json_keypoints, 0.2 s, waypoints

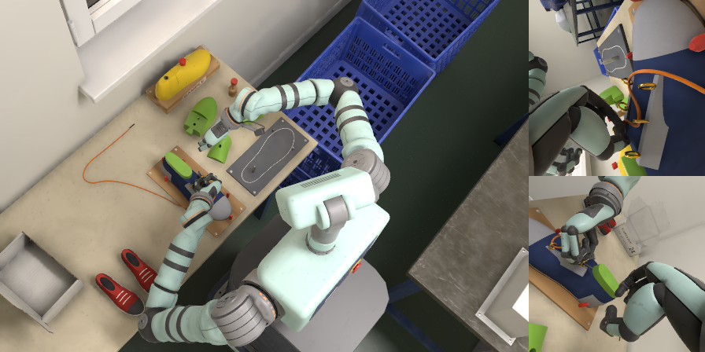R 464 -92 957, 27 5 -96, 11 99 8, 8, tips 15 25 90, 15 54 91, 6 37 62. L 420 -25 889, 80 -26 -54, 35 94 7, 0, tips 15 -34 91, 16 -42 92, 6 -37 53. Base. Camera 39 414 2436, 15 -34 -93, -74 -66 12
{"right": {"points": [431.0, -98.0, 1072.0, 462.1, -106.0, 955.5, 465.1, -78.2, 957.8], "thumb": [14.5, 24.7, 90.5], "index": [14.9, 53.9, 91.4], "middle": [5.5, 36.9, 62.3]}, "left": {"points": [323.7, 6.3, 953.4, 423.4, -15.5, 889.5, 416.5, -34.2, 888.2], "thumb": [15.3, -33.8, 90.6], "index": [16.0, -42.0, 91.8], "middle": [5.7, -37.5, 53.0]}, "base": [0.0, 0.0, 0.000]}

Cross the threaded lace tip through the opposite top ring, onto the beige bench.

{"right": {"points": [431.0, -98.0, 1071.9, 462.2, -105.9, 955.5, 465.1, -78.3, 957.7], "thumb": [14.2, 24.2, 90.5], "index": [14.9, 53.8, 91.3], "middle": [4.7, 36.7, 61.8]}, "left": {"points": [323.7, 6.4, 953.3, 423.4, -15.4, 889.5, 416.4, -34.1, 888.1], "thumb": [17.5, -49.7, 80.5], "index": [20.3, -27.0, 79.8], "middle": [5.6, -37.0, 53.2]}, "base": [0.0, 0.1, 0.000]}
